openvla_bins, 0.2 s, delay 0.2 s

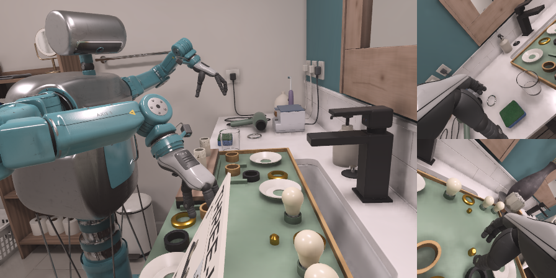R -13 152 534, 9 96 28, 69 14 -71, 40, tips 15 19 124, 24 73 126, 6 73 125. L 10 -193 1170, 9 96 28, -99 6 14, 96, tips 15 12 123, 21 -106 124, 4 -106 125. Base. Camera 368, -9 -96 -28

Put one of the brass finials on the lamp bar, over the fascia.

128 128 128 128 128 128 90 128 128 128 127 128 128 128 128 128 128 128 128 128 128 128 255 128 128 128 128 128 128 128 128 128 128 128 128
